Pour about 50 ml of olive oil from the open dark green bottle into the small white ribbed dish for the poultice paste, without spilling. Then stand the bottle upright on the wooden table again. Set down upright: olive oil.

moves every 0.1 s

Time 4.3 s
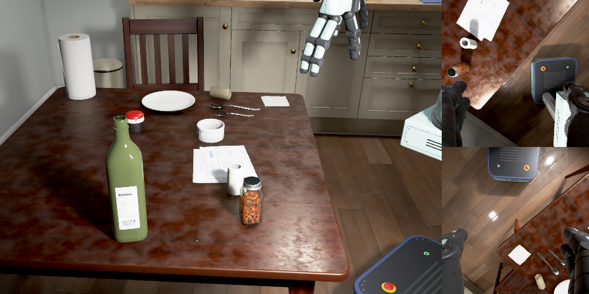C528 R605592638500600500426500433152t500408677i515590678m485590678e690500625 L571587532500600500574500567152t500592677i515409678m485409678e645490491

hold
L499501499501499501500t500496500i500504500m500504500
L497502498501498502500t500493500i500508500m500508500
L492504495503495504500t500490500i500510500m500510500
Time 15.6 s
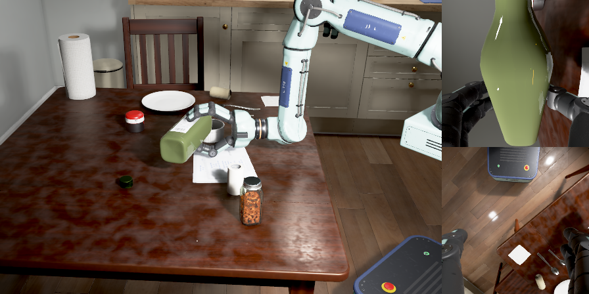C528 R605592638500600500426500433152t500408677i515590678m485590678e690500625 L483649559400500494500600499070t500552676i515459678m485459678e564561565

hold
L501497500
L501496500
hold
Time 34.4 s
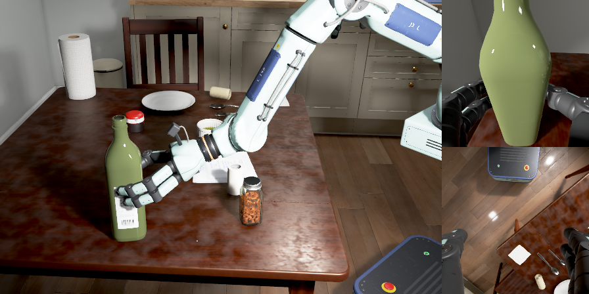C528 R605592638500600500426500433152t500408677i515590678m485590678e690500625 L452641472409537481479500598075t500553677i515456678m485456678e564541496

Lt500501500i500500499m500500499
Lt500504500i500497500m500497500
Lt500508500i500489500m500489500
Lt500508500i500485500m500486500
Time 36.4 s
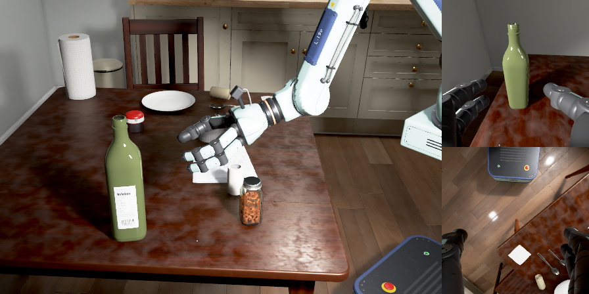C528 R605592638500600500426500433152t500408677i515590678m485590678e690500625 L486621479409537481479500598093t500559677i515443678m485443678e585514496

L504497501
hold
hold
hold
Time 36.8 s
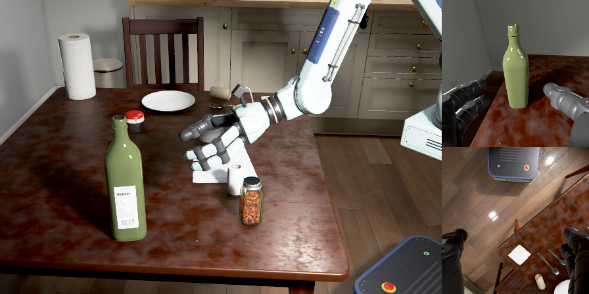C528 R605592638500600500426500433152t500408677i515590678m485590678e690500625 L487621479409537481479500598093t500559677i515443678m485443678e586514496

hold
hold
L499500500
hold
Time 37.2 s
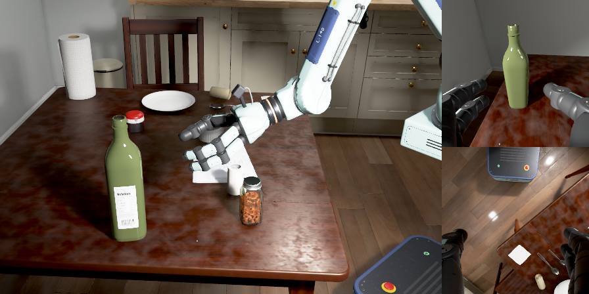C528 R605592638500600500426500433152t500408677i515590678m485590678e690500625 L486621479409537481479500598093t500559677i515443678m485443678e585514496

hold
hold
hold
hold
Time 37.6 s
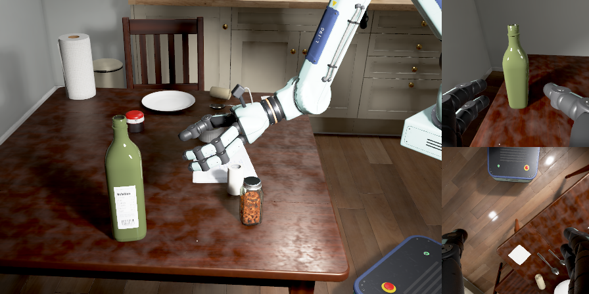C528 R605592638500600500426500433152t500408677i515590678m485590678e690500625 L486621479409537481479500598093t500559677i515443678m485443678e585514496

hold
hold
hold
hold
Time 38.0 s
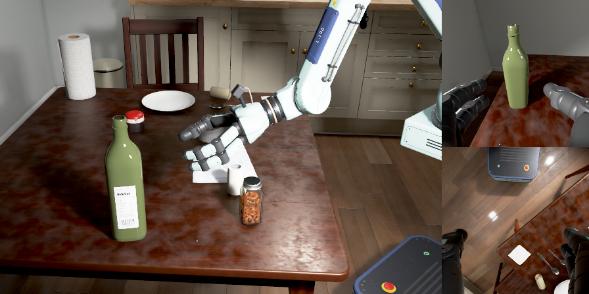C528 R605592638500600500426500433152t500408677i515590678m485590678e690500625 L486621479409537481479500598093t500559677i515443678m485443678e585514496

hold
hold
hold
hold
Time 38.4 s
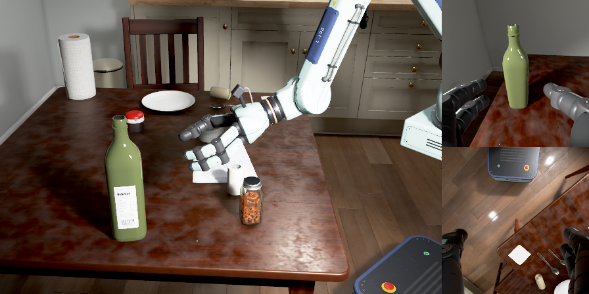C528 R605592638500600500426500433152t500408677i515590678m485590678e690500625 L486621479409537481479500598093t500559677i515443678m485443678e585514496

hold
hold
hold
hold
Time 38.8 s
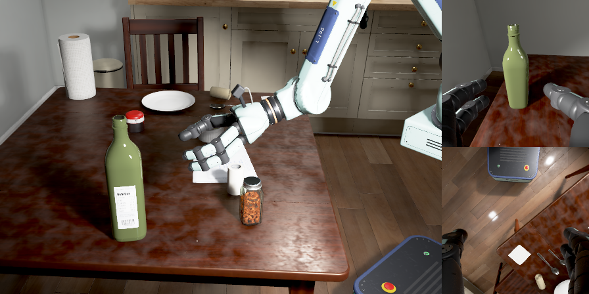C528 R605592638500600500426500433152t500408677i515590678m485590678e690500625 L486621479409537481479500598093t500559677i515443678m485443678e585514496

done
